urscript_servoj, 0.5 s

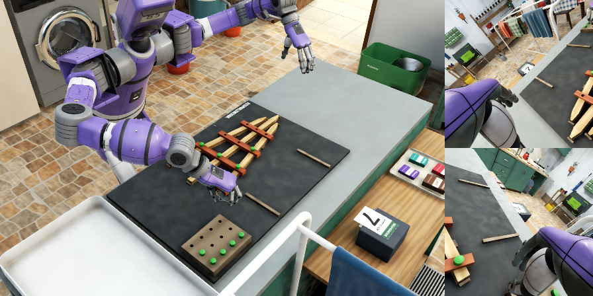R joints 137 44 -111 84 103 -43 -1, 640 -163 84, 1 2 -100, 79 61 2, 22, tips 15 29 124, 23 66 126, 6 66 126, -10 40 66. L joints 122 85 -59 106 94 -83 8, 472 387 229, 0 0 -100, -97 25 0, 96, tips 15 12 123, 21 -106 124, 4 -106 125, -13 -107 122. Torso joints 340. Base. Camera 1214 -783 1007, -52 55 -65, 73 68 0
servoj([2.3994, 0.7709, -1.9372, 1.4673, 1.7901, -0.7467, -0.0129]) # right
rq_move(196) # right
set_thumb([0.015, 0.029, 0.124]) # right
set_index([0.023, 0.066, 0.126]) # right
set_middle([0.006, 0.066, 0.126]) # right
set_ring([-0.010, 0.040, 0.066]) # right
servoj([2.1370, 1.4777, -1.0331, 1.8469, 1.6348, -1.4467, 0.1421]) # left
rq_move(0) # left
set_thumb([0.015, 0.012, 0.123]) # left
set_index([0.021, -0.106, 0.124]) # left
set_middle([0.004, -0.106, 0.125]) # left
set_ring([-0.013, -0.107, 0.122]) # left
set_torso([0.340])
set_base([0.000, 0.000, 0.0000])

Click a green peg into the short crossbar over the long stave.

servoj([2.3396, 0.8001, -1.9016, 1.1892, 1.8935, -0.8065, -0.2012]) # right
rq_move(197) # right
set_thumb([0.015, 0.028, 0.124]) # right
set_index([0.023, 0.066, 0.125]) # right
servoj([2.1301, 1.4809, -1.0382, 1.8501, 1.6332, -1.4380, 0.1417]) # left
set_torso([0.342])
